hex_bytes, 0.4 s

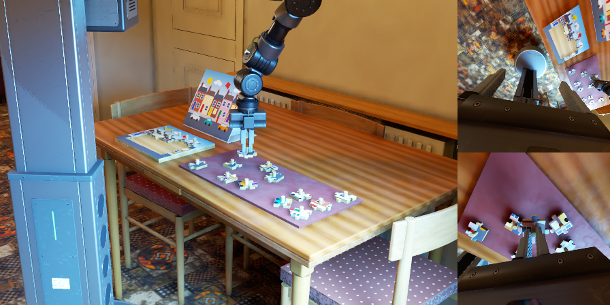R 61 573 1608, 0 100 0, 100 0 6, 10. L -440 163 1730, 0 100 0, 100 0 -5, 110. Base. Camera 1420, 0 34 94, 100 -1 0

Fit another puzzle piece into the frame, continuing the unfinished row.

C284348038038103E1FFF800800800800800800000800800800
